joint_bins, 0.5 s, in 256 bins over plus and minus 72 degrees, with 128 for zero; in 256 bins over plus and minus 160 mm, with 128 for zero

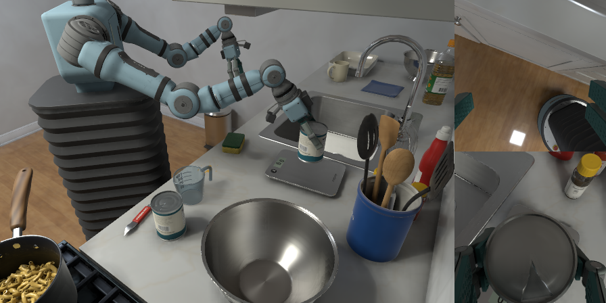R joints 54 14 59 6 -78 5, 644 -352 145, 56 -13 -81, -22 -97 0, 74. L joints 48 9 75 21 -110 161, 542 222 127, 23 -21 -95, -40 -91 11, 120. Torso joints 455. Camera 273 -1053 596, 13 82 -55, 98 -17 -2

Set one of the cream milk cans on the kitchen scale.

131 127 107 127 145 126 149 128 128 128 128 128 128 255 128
